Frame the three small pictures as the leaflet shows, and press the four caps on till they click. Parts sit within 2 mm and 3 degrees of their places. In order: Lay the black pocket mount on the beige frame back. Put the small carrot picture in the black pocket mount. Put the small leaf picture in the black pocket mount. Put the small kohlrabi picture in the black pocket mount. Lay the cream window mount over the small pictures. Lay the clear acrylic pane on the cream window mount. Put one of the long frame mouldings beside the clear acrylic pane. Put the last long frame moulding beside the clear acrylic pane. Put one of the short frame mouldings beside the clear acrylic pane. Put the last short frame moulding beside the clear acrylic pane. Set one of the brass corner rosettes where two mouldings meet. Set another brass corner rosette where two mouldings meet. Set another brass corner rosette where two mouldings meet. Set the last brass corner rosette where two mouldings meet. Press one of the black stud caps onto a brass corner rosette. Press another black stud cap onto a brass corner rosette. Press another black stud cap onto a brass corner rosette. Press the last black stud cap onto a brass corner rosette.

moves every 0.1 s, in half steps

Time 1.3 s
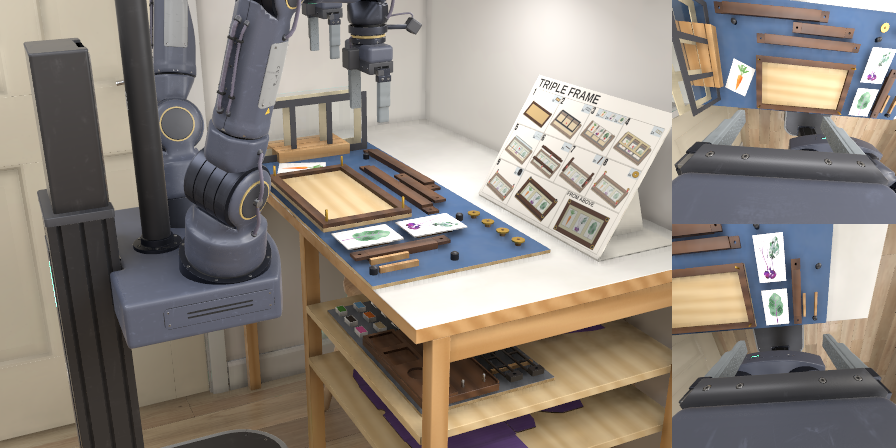C523 R516602624500600500540500408110e481534555 L493590714500600500540500408110e420536689

R498498499 L498498499500500500460
L496504511501500498460
L492514531501500496460
R499500497 L488524558502500494460
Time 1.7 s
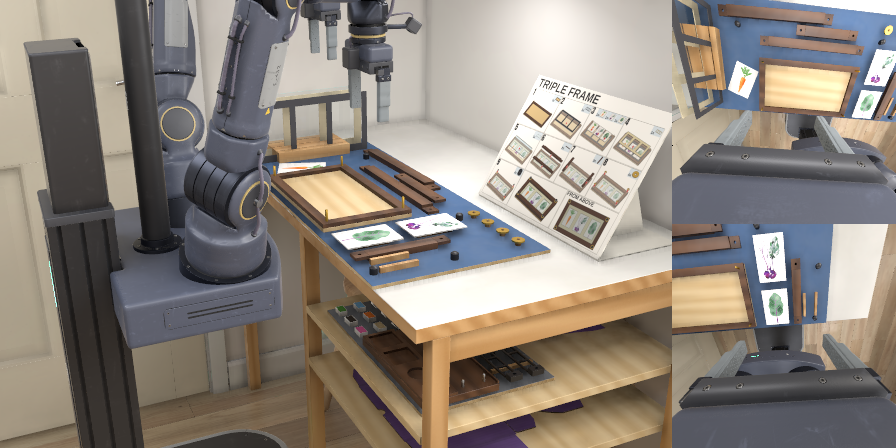C523 R516602624500600500540500408110e481534555 L493592719502600500539500408083e419536689

L483532579503500493460
L480538593506500491460
L480540598506500490462
L482538594504500489500
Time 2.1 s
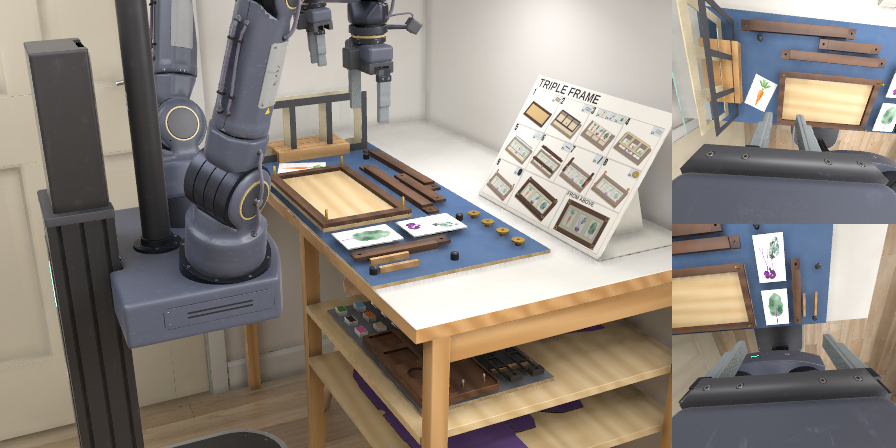C523 R516602624500600500540500408110e481534555 L489600739508600503539500408026e420537692

L481538596504500489500
L480540598506500490500
L480540598506500490500
L478538597506498491500
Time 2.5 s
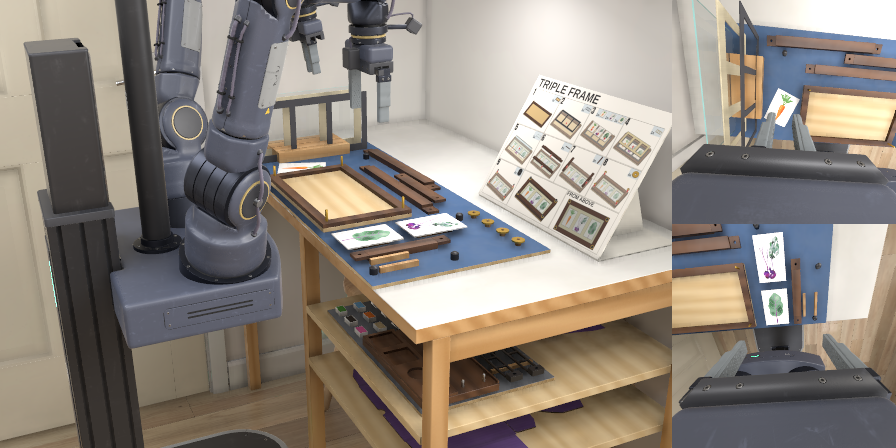C523 R516602624500600500540500408110e481534554 L485609761516599506539500408024e423540698

L479538595506498491500
L482540588504500491500
L484540578504500491500
L489538554505500493500
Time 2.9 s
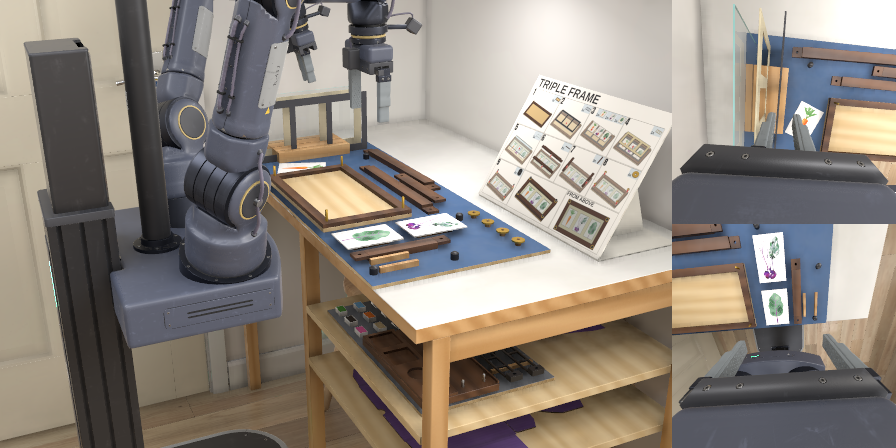C523 R516602624500600500540500408110e481534554 L481619779521597509540499408024e428547707

L496536522
L499526504
hold
hold
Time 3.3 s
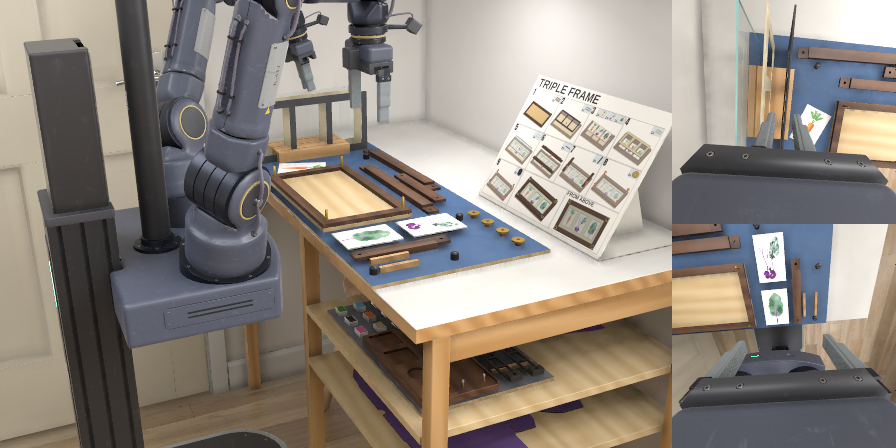C523 R516602624500600500540500408110e481534554 L481623781522597510540500408024e429549710

hold
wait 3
L500496496
L498496495
L498496495
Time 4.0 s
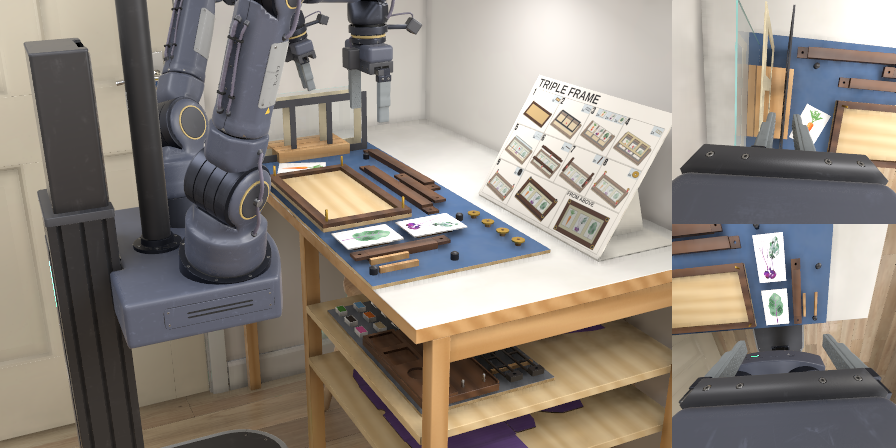C523 R516602624500600500540500408110e481534555 L481623781522597510540500408024e428549709

hold
hold
L499500497
L501512496
L501526496
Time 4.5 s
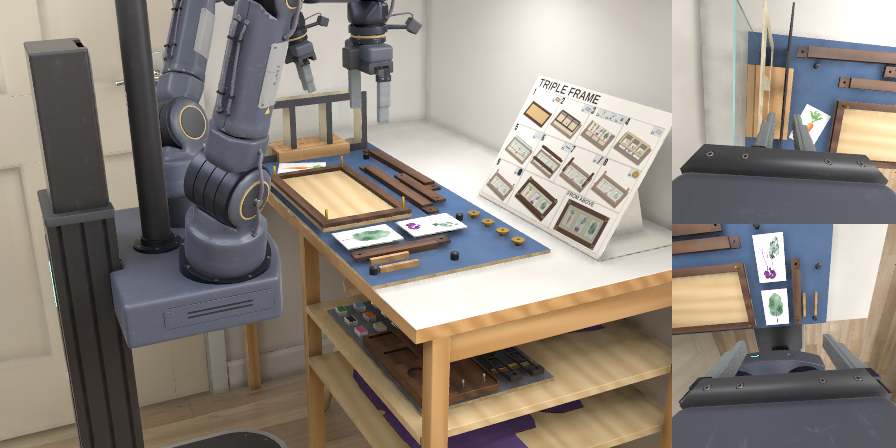C523 R516602624500600500540500408110e481534555 L481625780522597510540500408024e429549709

L500532496
L499532497
L499530497
L499526497
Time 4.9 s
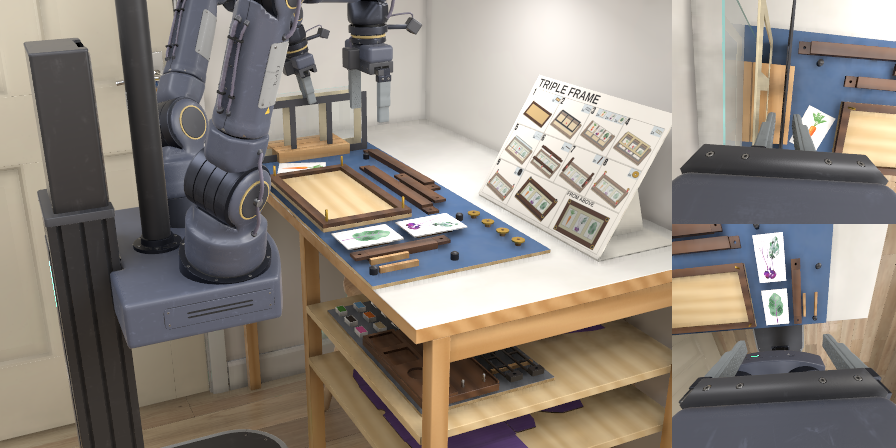C523 R516602624500600500540500408110e481534555 L481633780522597510540500408024e429550711

L499514497
hold
hold
L499498497500500500476
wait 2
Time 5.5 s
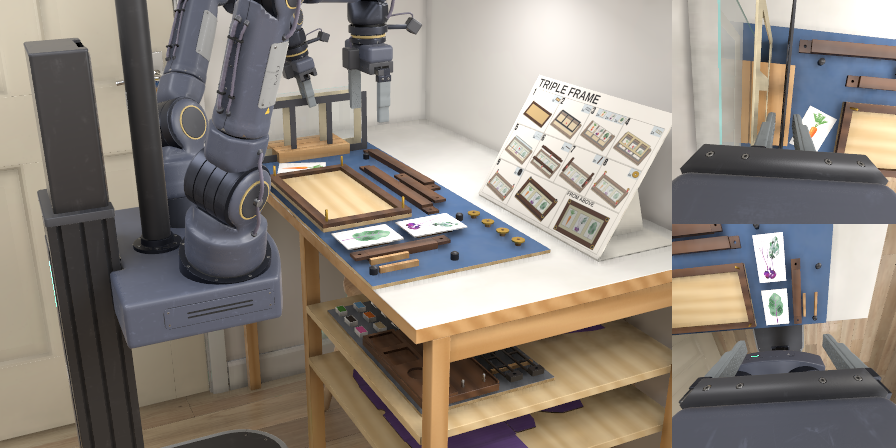C523 R516602624500600500540500408110e481534554 L481634780522597510540500408022e430551712

hold
hold
hold
hold
hold
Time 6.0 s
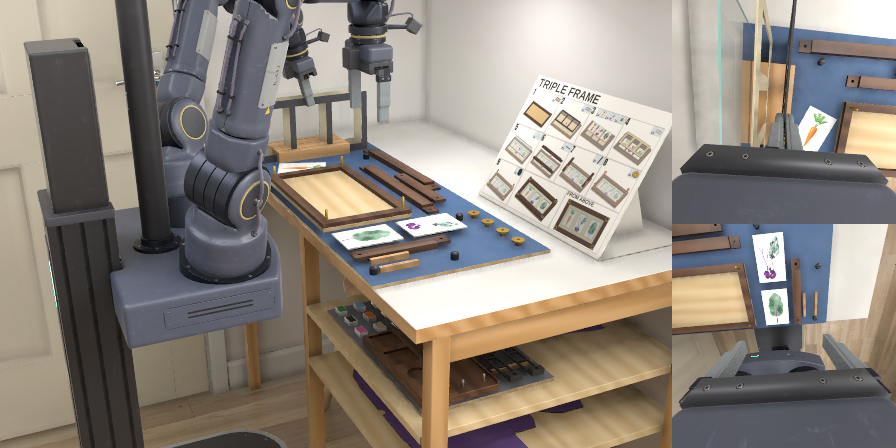C523 R516602624500600500540500408110e481534554 L481634780522597510540500408002e430551712

L499476497
L499452497
L500432496
L500426489500502500500
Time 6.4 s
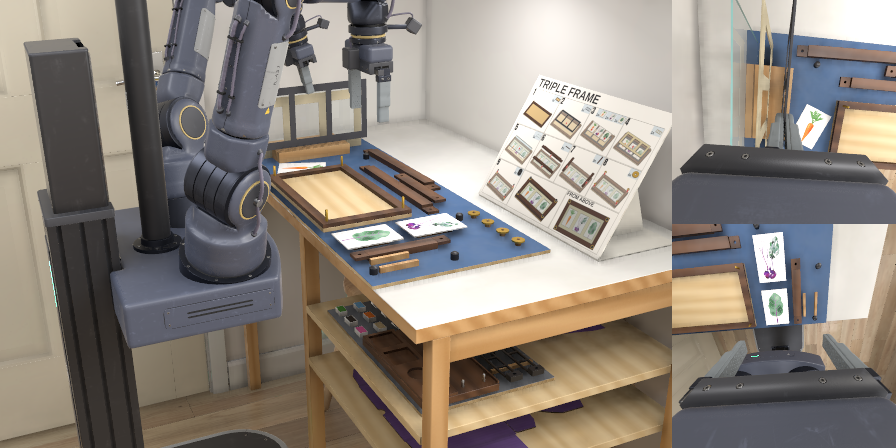C523 R516602624500600500540500408110e481534554 L481623780522597510539500408002e429549710

L506430464496516500500
L512448434488530504500
L517474414485540505500
L519496404483546504500
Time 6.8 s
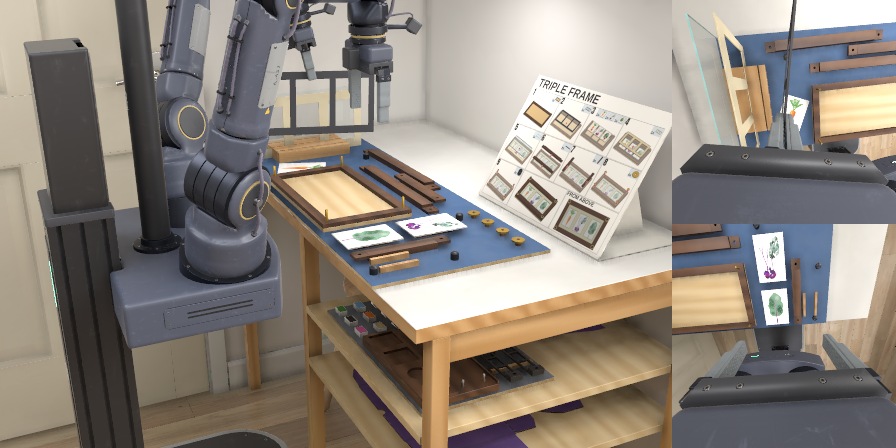C523 R516602624500600500540500408110e481534555 L484615766520598496517493402002e426546706

L517506403483546506500
L516508407483546506500
L515506409483548506500
L514506411483546506500
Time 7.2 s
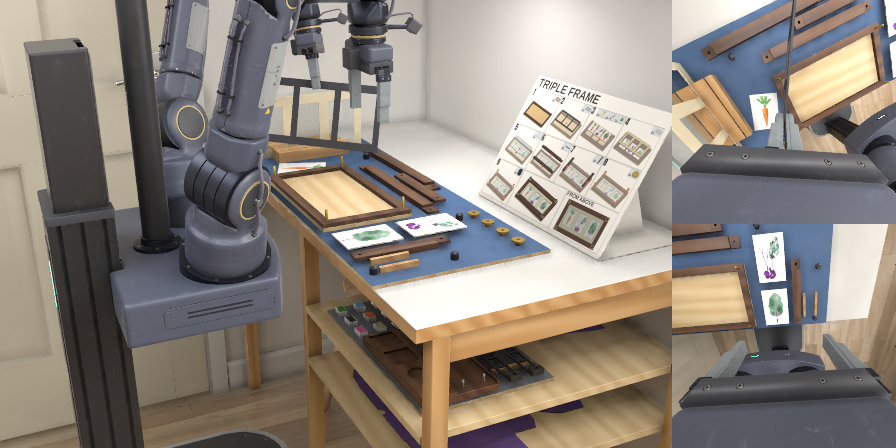C523 R516602624500600500540500408110e481534555 L488616746511597478482480404002e427545704

L514506411483546506500
L514506411483548506500
L513504413483546504500
L514504411483546504500
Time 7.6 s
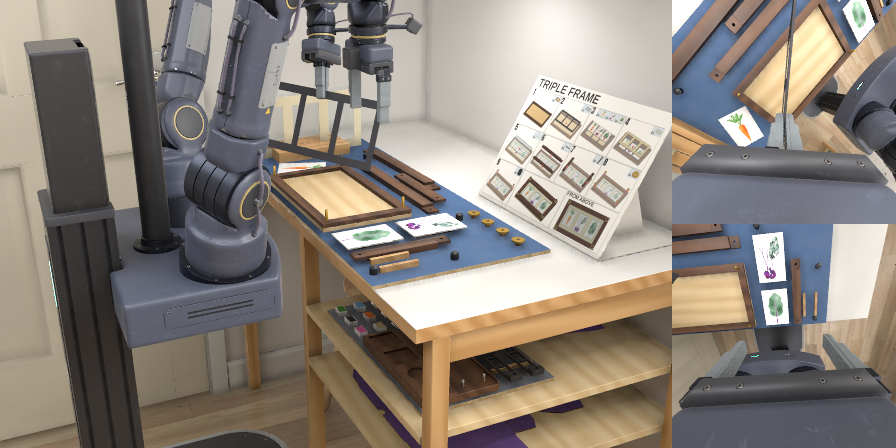C523 R516602624500600500540500408110e481534555 L491618727497593464451467419002e430545704

L513504413483546506500
L514506411483546506500
L513504413483546504500
L512506412485546505500
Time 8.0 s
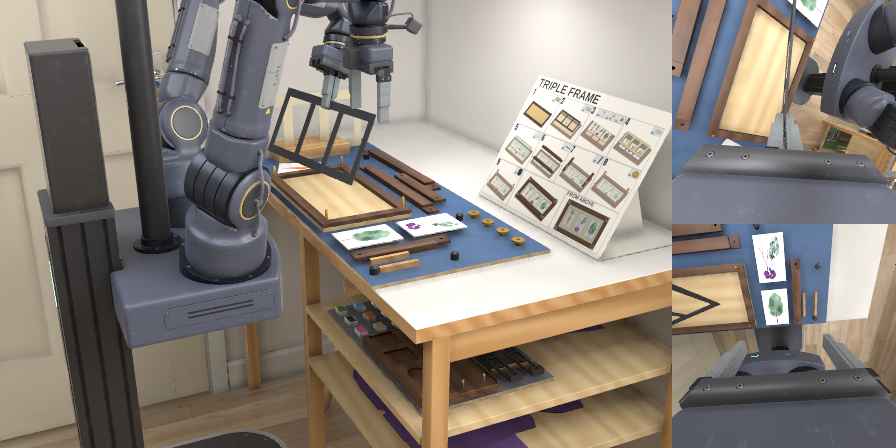C523 R516602624500600500540500408110e481534554 L494620708479588457428456446002e436547704

L511508418485542505500
L511514429487534506500
L507526455492520503500
L503538475496510500500
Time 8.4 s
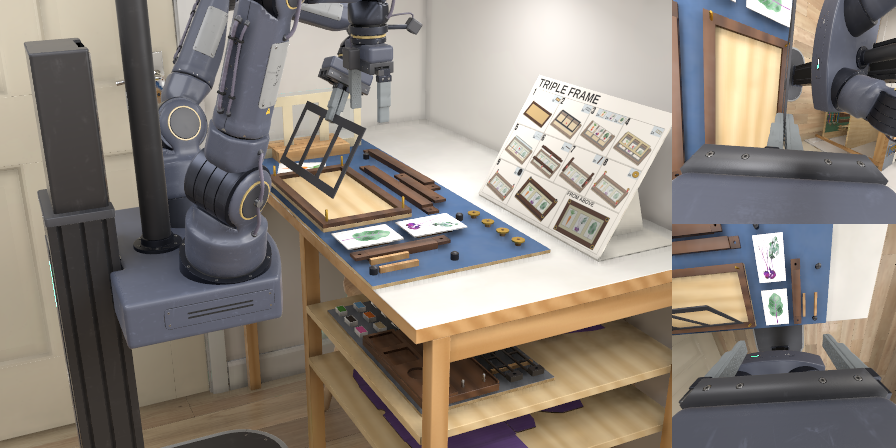C523 R516602624500600500540500408110e481534554 L497624695467583456420450466002e443549704

L499538491
L499534497
L498520499500500500500
L498506499
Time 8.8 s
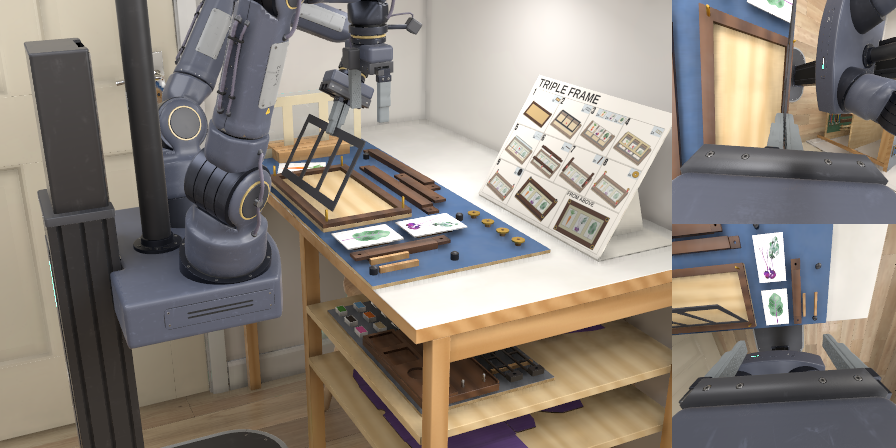C523 R516602624500600500540500408110e481534554 L497631695466583456420450467002e445551706

hold
hold
hold
hold
L498498499
hold
hold
L498500499
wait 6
L497506501
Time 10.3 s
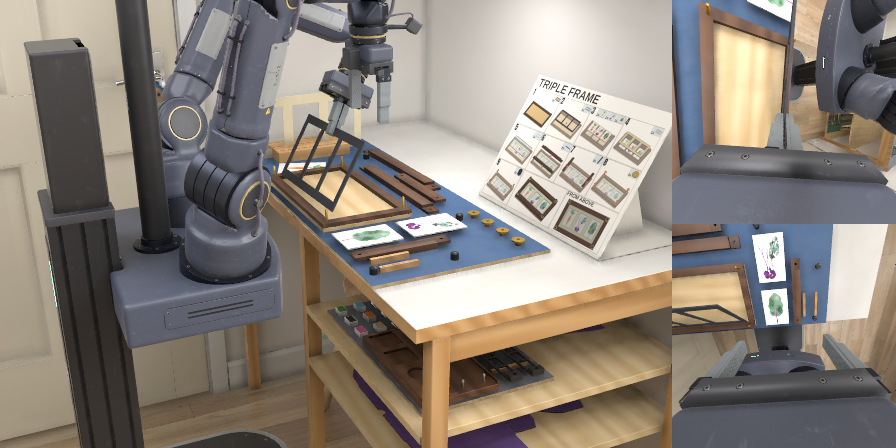C523 R516602624500600500540500408110e481534554 L496631695466583456420450467002e445551706

L496516500
L493516501
L494510500502500501500
L497510497504500501500
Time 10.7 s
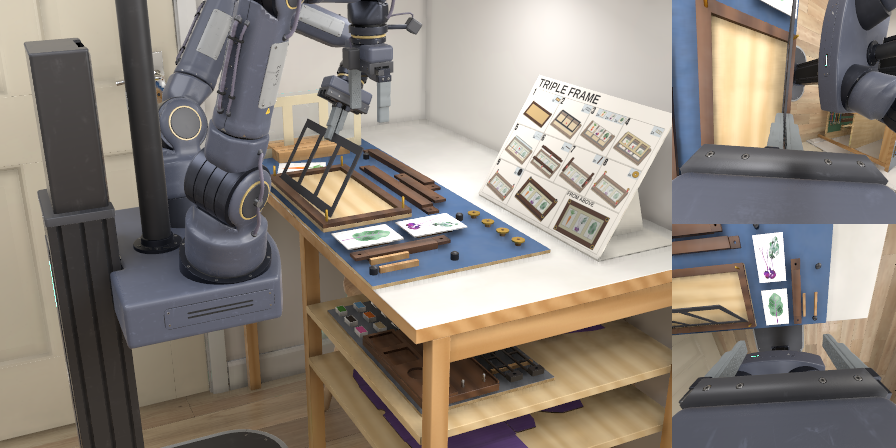C523 R516602624500600500540500408110e481534554 L495634695466583456420450467002e446552706

L499510491506500502534
L500506494
hold
hold
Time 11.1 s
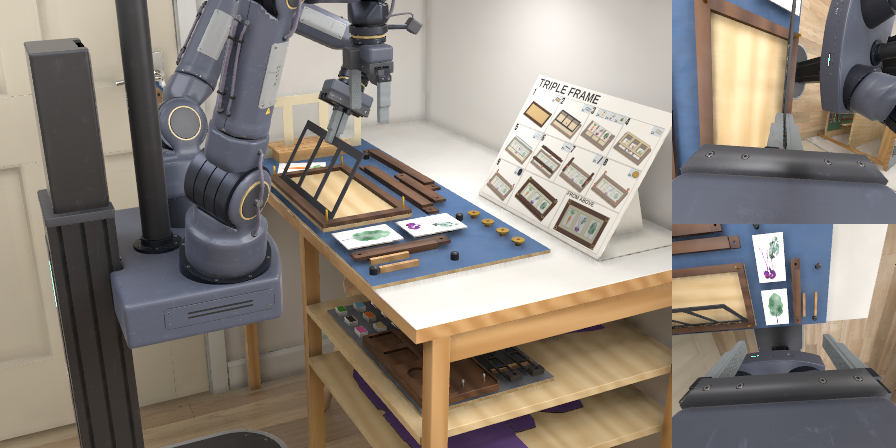C523 R516602624500600500540500408110e481534554 L496635695465584458421450466005e447552706

hold
hold
hold
hold
L500500500
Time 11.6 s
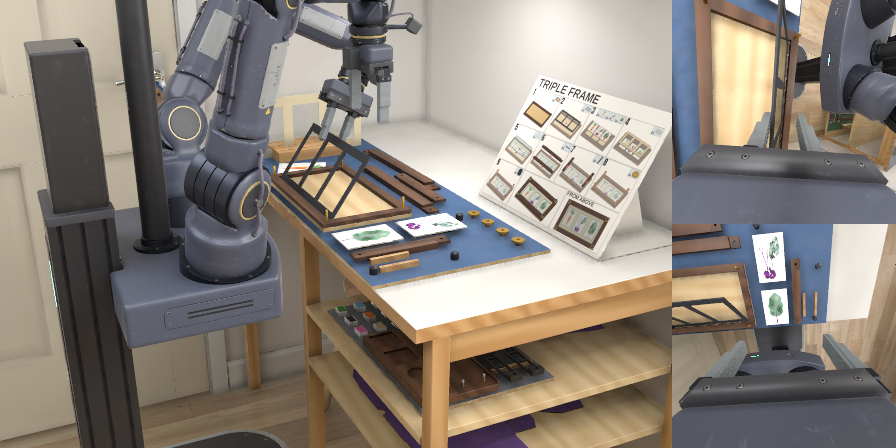C523 R516602624500600500540500408110e481534554 L496635695465584458420450466036e447552706

L509512504
L520524508
L530536512
L533542513
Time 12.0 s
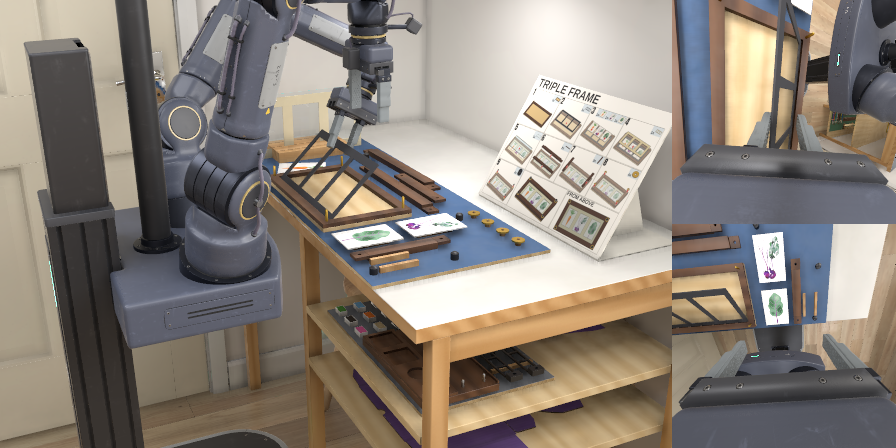C523 R516602624500600500540500408110e481534554 L501642697465584458421450466036e452556708

L532546513
L528550511
L524554510
L520554508502500501500
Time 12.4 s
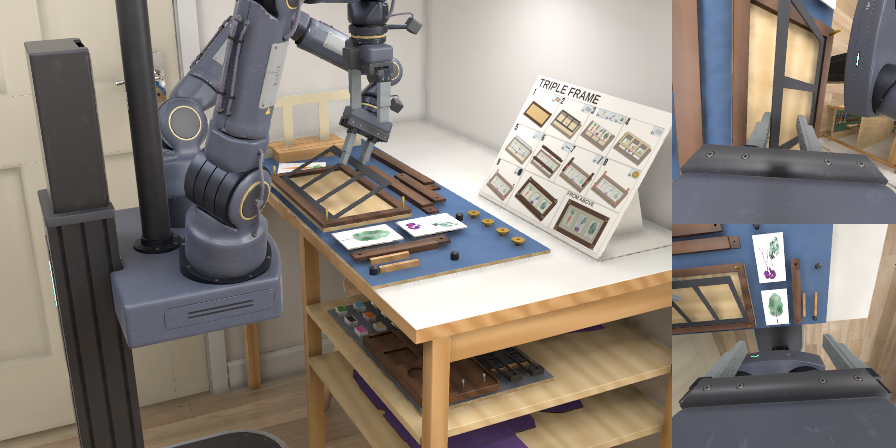C523 R516602624500600500540500408110e481534554 L507653700465584458421450466036e460564711

L513544505
L510532502
L509516504501500498500
L513504505
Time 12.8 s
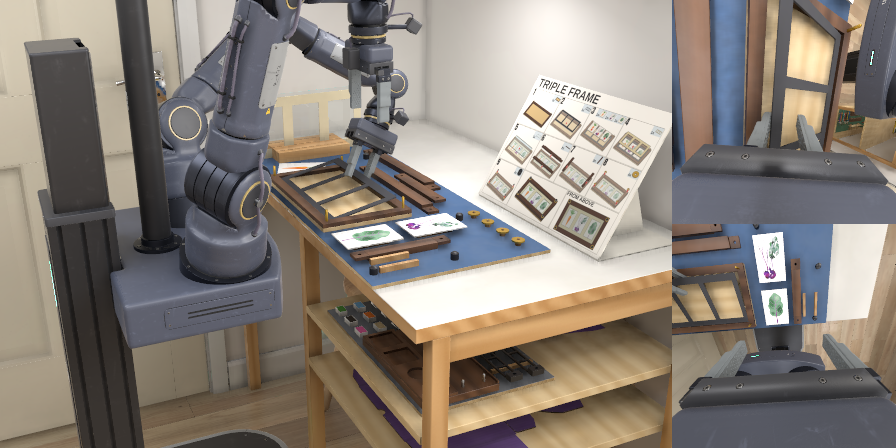C523 R516602624500600500540500408110e481534554 L510659701465584458421450466036e464570712

L515500506
L517498507
L515498506
L513498505
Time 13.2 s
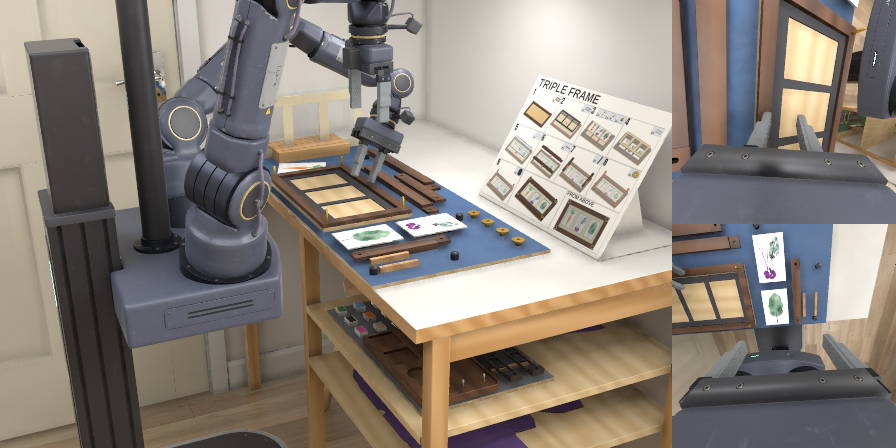C523 R516602624500600500540500408110e481534554 L514659702465584458421450466036e467572712

L507498503
L503498499
hold
hold
L497474501500500500540
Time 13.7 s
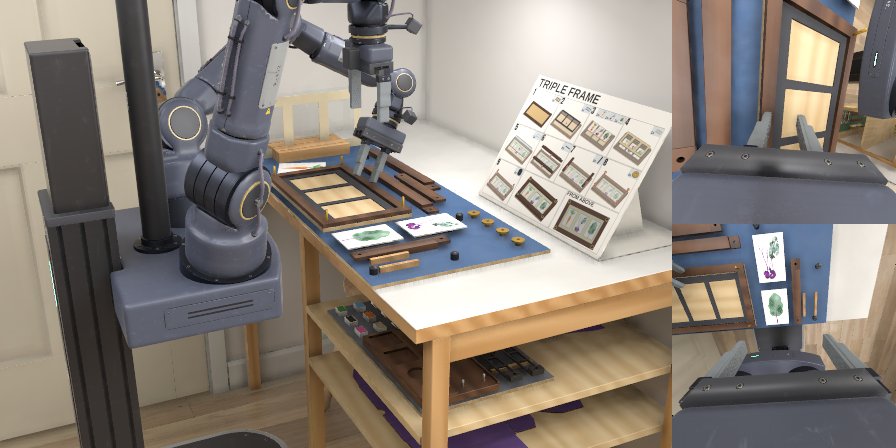C523 R516602624500600500540500408110e481534554 L515659703465584459421450466036e468573711

L493452508503496499540
L473454530512480498540
L454472557520464497540
L444486570523456496540
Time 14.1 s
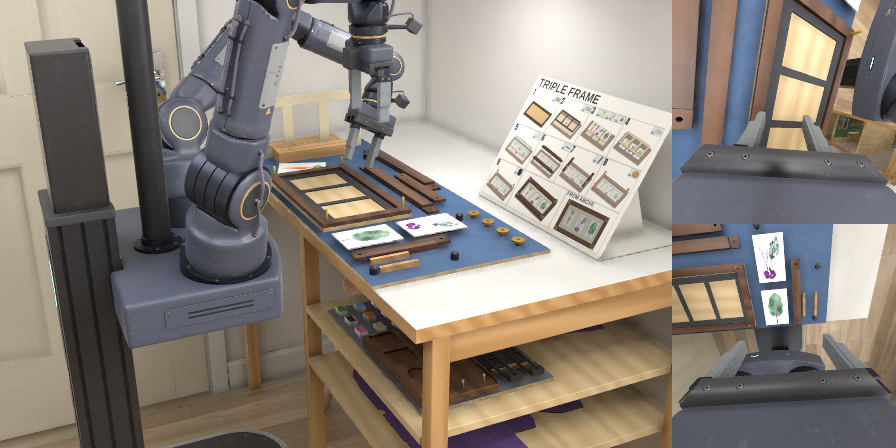C523 R516602624500600500540500408110e481534554 L509651709472588461426454451060e459564712

L443494572525454497539
L444498570525456497500
L443500572526454495500
L444498570525456497500
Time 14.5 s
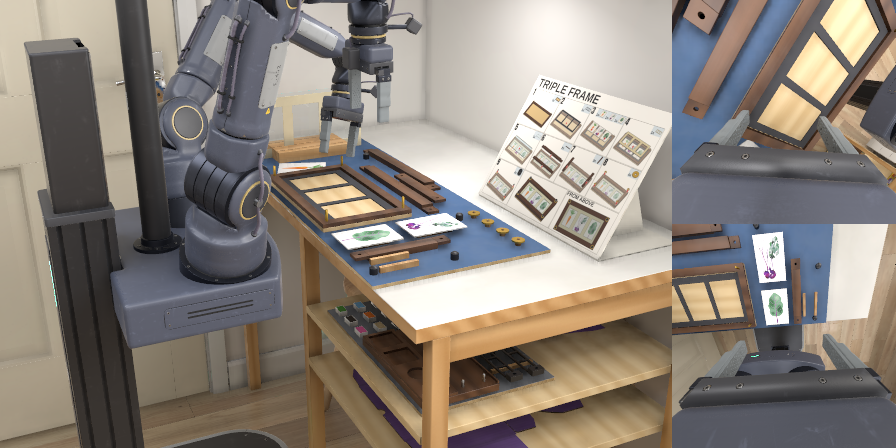C523 R516602624500600500540500408110e481534554 L497651725487595471447468421099e445555711

L443498572525454497500
L443498572526454495500
L440498575527454496500
L440498575525456497500
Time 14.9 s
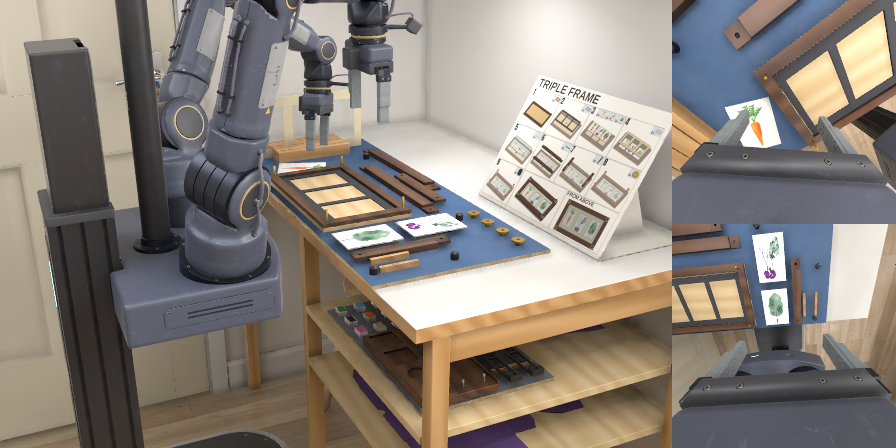C523 R516602624500600500540500408110e481534554 L485651741497599487478486404099e436550708

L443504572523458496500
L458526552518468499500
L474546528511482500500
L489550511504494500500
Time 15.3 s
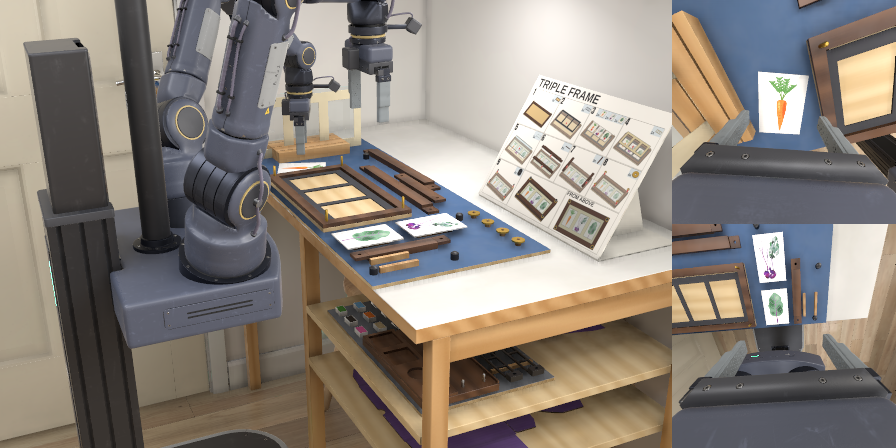C523 R516602624500600500540500408110e481534555 L476657753500600499501499400099e433549709

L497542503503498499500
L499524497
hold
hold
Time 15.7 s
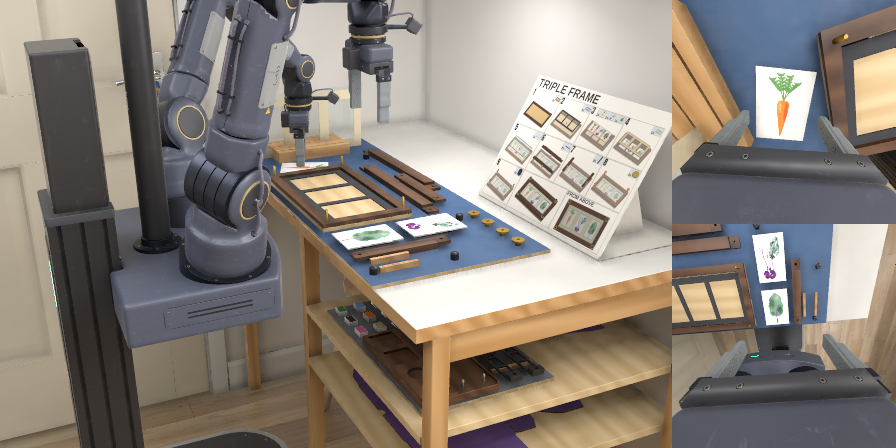C523 R516602624500600500540500408110e481534554 L475663754500600500502500400099e435552711

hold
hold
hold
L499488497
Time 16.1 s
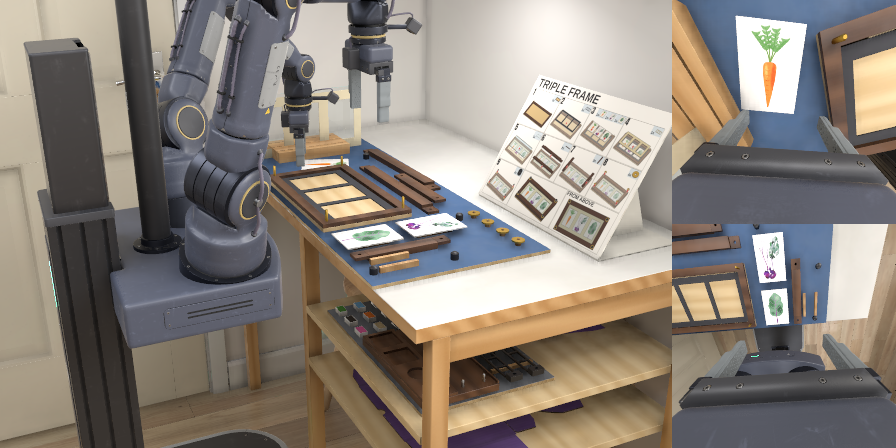C523 R516602624500600500540500408110e481534554 L475663754500600500502500400099e435552711

L499480497
L499484497
hold
hold
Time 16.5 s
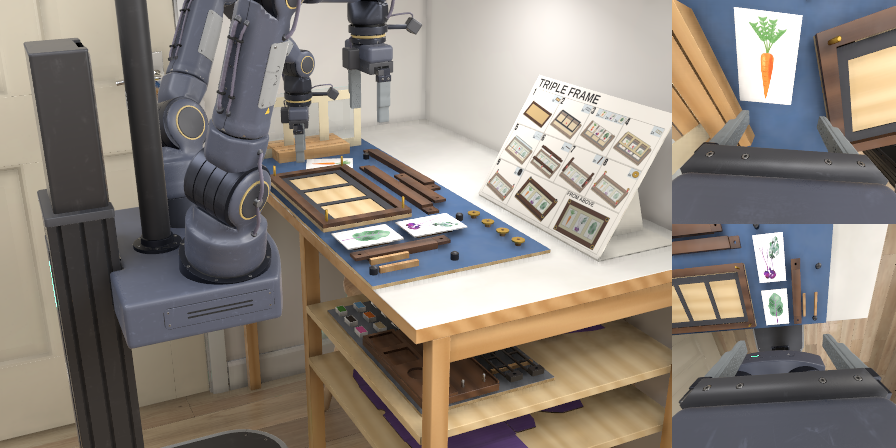C523 R516602624500600500540500408110e481534554 L475660754500600500502500400099e434550710

L498478499
L504458501
L530452512
L557462525
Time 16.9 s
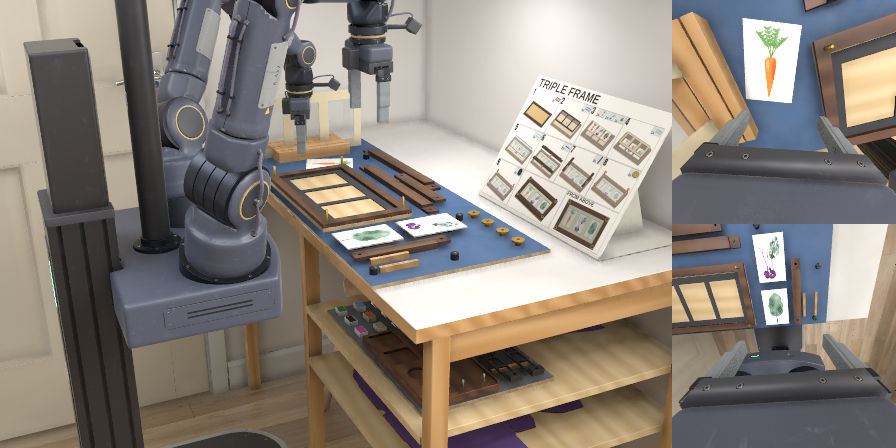C523 R516602624500600500540500408110e481534554 L478653755501600500502500400099e434549709

L572482531
L570506530
L546532519
L520548508
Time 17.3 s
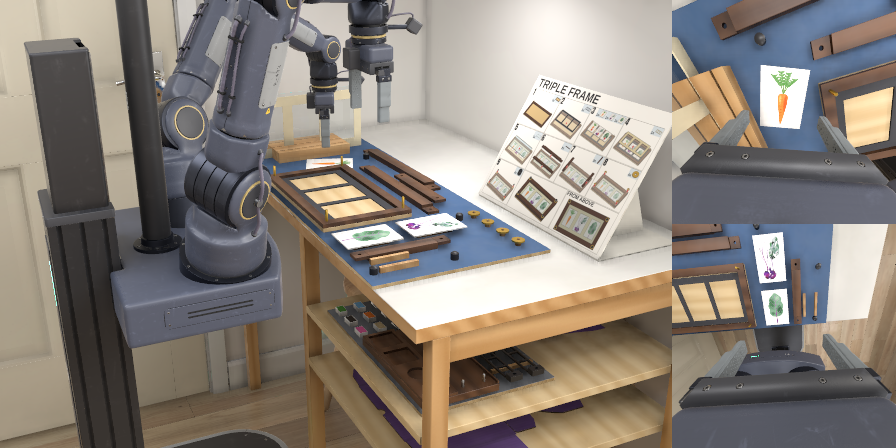C523 R516602624500600500540500408110e481534554 L492654761500600500502500400099e443557713

L506546502
L501536498
L499518497
L498506499
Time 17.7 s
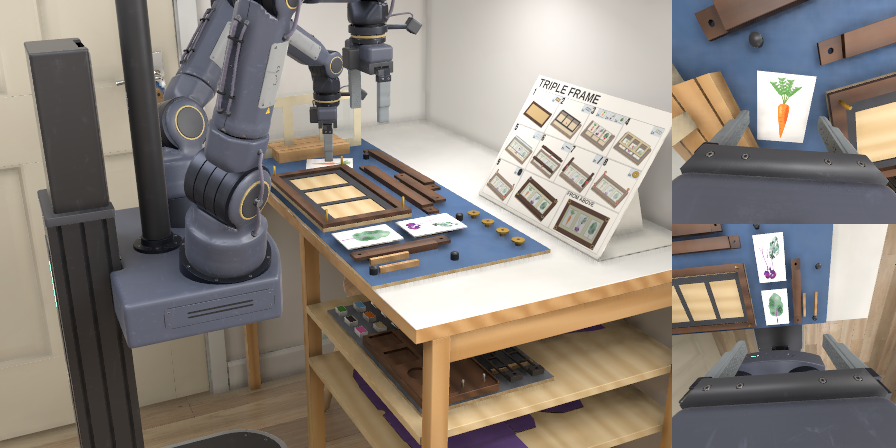C523 R516602624500600500540500408110e481534554 L493662762500600500502500400099e446560716

hold
hold
hold
L501510498
L500524500500502500500
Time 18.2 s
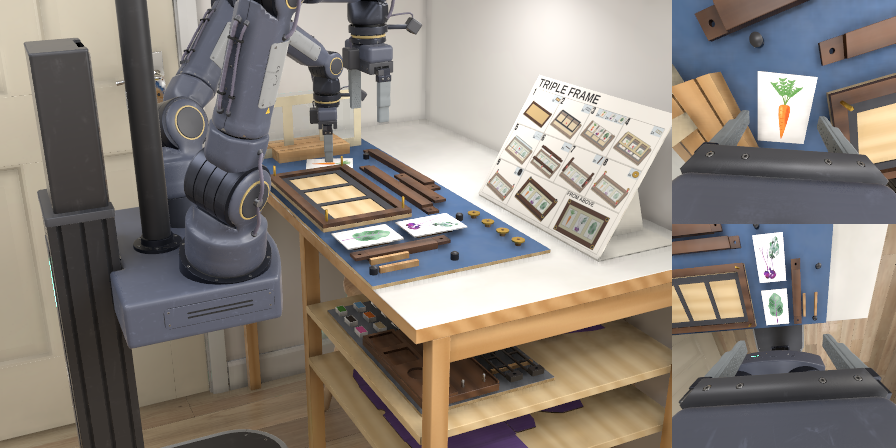C523 R516602624500600500540500408110e481534554 L493664762500600500502500400099e446561716

L500528500
L498522499
L499512497
hold
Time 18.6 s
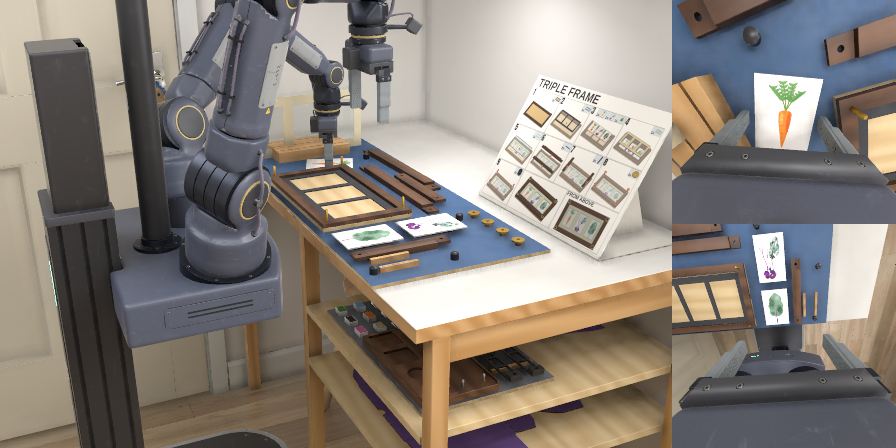C523 R516602624500600500540500408110e481534554 L493669762500600500501500400099e448563718

hold
L499498497500500500460
L499498497500500500460
L498498499500500500460
L499498497500500500460
